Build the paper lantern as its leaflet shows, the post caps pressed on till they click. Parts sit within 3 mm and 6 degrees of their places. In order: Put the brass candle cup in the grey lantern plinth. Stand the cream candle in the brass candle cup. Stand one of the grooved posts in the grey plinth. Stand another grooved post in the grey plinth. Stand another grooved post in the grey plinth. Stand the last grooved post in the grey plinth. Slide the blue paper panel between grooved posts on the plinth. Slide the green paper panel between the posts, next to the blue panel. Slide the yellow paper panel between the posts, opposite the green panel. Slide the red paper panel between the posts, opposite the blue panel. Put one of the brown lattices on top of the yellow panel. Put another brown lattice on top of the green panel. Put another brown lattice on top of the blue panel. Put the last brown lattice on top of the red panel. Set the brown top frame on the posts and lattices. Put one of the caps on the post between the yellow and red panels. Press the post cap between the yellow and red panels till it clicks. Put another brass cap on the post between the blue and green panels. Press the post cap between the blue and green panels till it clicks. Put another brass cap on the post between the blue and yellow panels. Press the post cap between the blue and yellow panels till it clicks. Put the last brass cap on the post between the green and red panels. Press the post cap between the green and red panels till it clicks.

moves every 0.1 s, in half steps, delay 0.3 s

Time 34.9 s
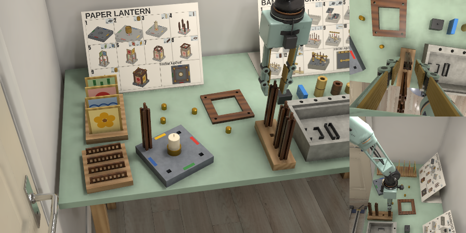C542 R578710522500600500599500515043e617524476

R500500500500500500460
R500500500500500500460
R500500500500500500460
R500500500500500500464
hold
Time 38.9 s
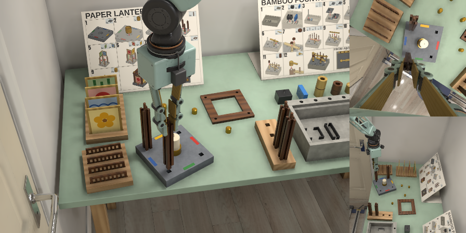C542 R497703472500600500582500557021e577535447

hold
hold
hold
R500506500
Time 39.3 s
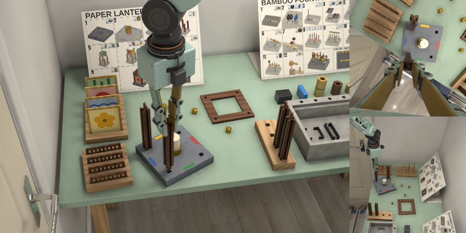C542 R497703472500600500582500557021e577535447

R500512498
R500518498
R500518500
R500522500
R500522500
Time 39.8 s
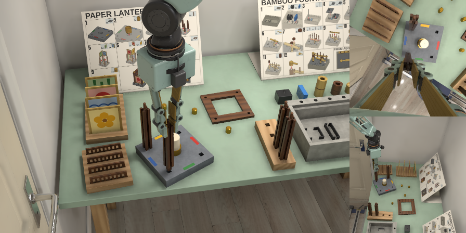C542 R497704472500600500582500557021e576535447

R500518500
R500512500
hold
hold
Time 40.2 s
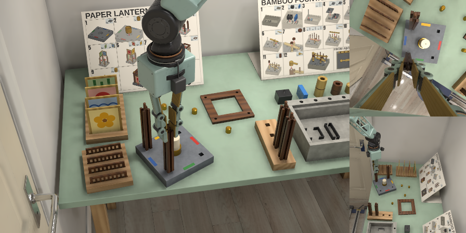C542 R497709471500600500582500557021e573537448

R498504500500500500515
hold
hold
hold
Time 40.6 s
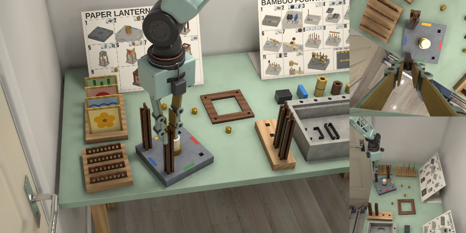C542 R497710471500600500582500557021e573538448

hold
hold
hold
hold
hold
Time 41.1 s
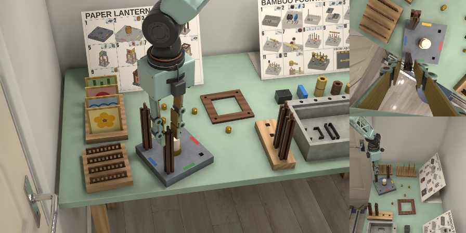C542 R497711471500600500582500557036e572538448

hold
R502498500
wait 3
R498488500
R500474500
R500454500
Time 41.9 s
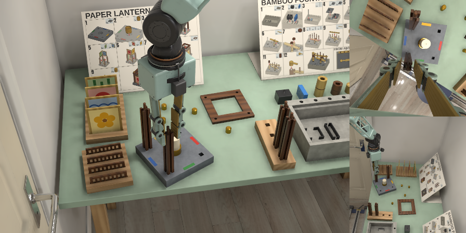C542 R497710471500600500582500557036e573538448

R502442500
R506442501
R513448505500502498500
R536460512498506498500
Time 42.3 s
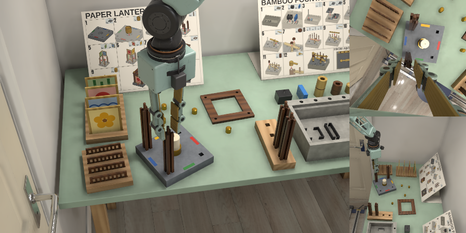C542 R497703471499600500582500557036e576535447

R563466520498508500500
R586472528500512500500
R596476528500514498503
R602482529500516498500
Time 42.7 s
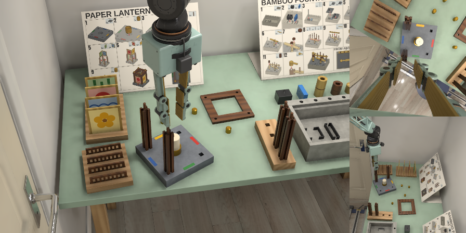C542 R502693473500600500584500555036e584530446

R601488533500518498505
R604490532499520496500
R602492531499520496500
R604494532501520494500
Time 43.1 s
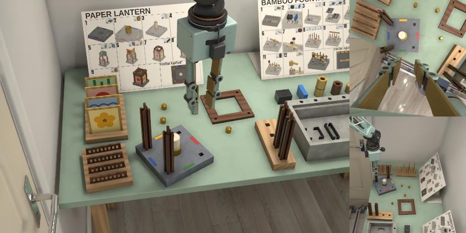C542 R520689479498600500588502547039e600522446

R604498532501520494500
R602502531501518494500
R604502532501518496503
R604504532501516496503
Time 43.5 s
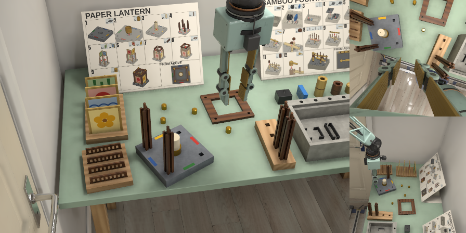C542 R542687485498600499594502534041e615516447

R601508533501514494500
R590516529501512494500
R577520523503508495500
R558524517503504495500
